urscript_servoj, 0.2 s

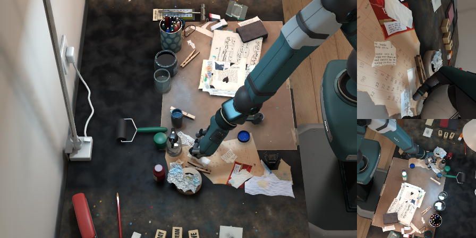R joints -19 20 133 -15 -64, 524 136 19, 50 -40 -77, 39 89 -21, 20, tips 15 22 124, 15 72 125, 6 44 74. Torso joints 483. Camera 537 871 1384, 2 -51 -86, -100 -1 -2
servoj([-0.3330, 0.3550, 2.3138, -0.2607, -1.1165])
rq_move(201)
set_thumb([0.015, 0.022, 0.124])
set_index([0.015, 0.072, 0.125])
set_middle([0.006, 0.044, 0.074])
set_torso([0.483])

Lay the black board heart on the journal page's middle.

servoj([-0.3369, 0.3674, 2.3022, -0.2609, -1.1137])
set_index([0.015, 0.071, 0.126])
